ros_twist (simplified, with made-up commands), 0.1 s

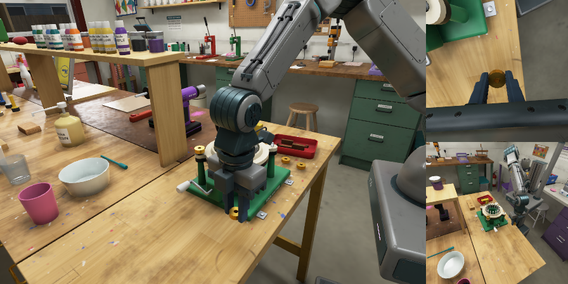R 456 264 947, 0 0 -100, -94 34 0, 26. Camera 316 643 1312, 39 -80 -44, -91 -42 -4

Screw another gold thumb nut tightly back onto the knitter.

twist: {linear: {x: 0.011, y: -0.078, z: 0.114}, angular: {x: 0.01, y: -0.02, z: 2.15}}
gripper: {position: 0.001}
